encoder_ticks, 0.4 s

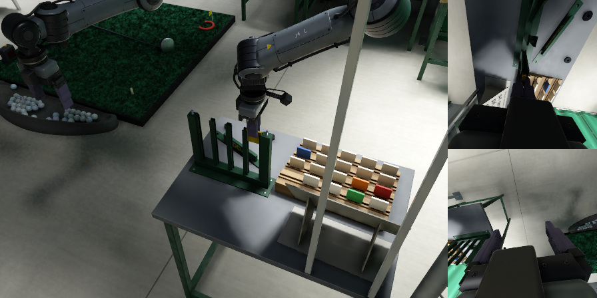R joints 16 5 18 84 -1 -100 -19, 501 -404 357, 0 0 -100, 0 -100 0, 94. L joints 55 26 -109 95 -57 -35 65, 295 111 236, 0 1 -100, -100 0 0, 5. Torso joints 786. Base. Camera 1054 428 1022, -61 -34 -72, -43 90 -6
2227,2108,2257,2999,2041,908,1837,94,2668,2340,803,3134,1399,1653,2792,5,786,0,0,2048

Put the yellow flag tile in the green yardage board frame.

2227,2108,2257,2998,2041,909,1837,94,2616,2296,758,2993,1529,1681,2689,32,786,0,0,2048
